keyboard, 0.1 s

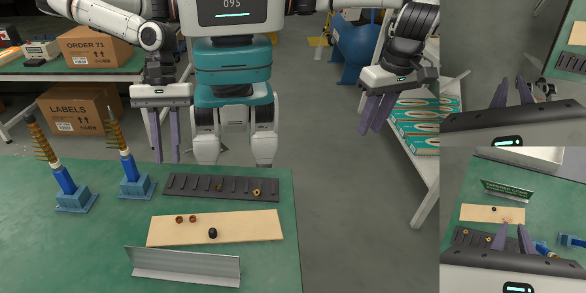R -144 405 485, -2 92 -40, -100 0 5, 28. L 351 413 574, -3 99 10, -98 0 -22, 26. Base. Camera 590, -4 62 79, 100 6 0

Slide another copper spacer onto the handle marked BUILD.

R> d3 f9 s2 e4
